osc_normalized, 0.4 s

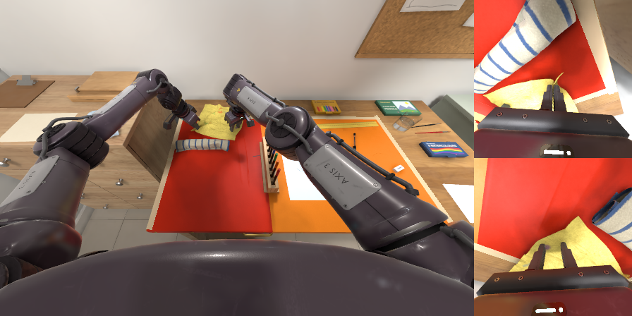R 690 11 766, 19 14 -97, -60 80 0, 30. L 680 197 783, 26 -21 -94, 64 77 0, 2. Base. Head 0 56. Camera 128 2 1334, 56 0 -83, 0 -100 0

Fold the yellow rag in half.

[-0.049, 0.018, 0.078, -0.019, 0.030, 0.003, 0.45, 0.000, 0.000, 0.000, 0.000, 0.000, 0.000, 1.00, 0.000, 0.000, 0.000, 0.000, 0.000]
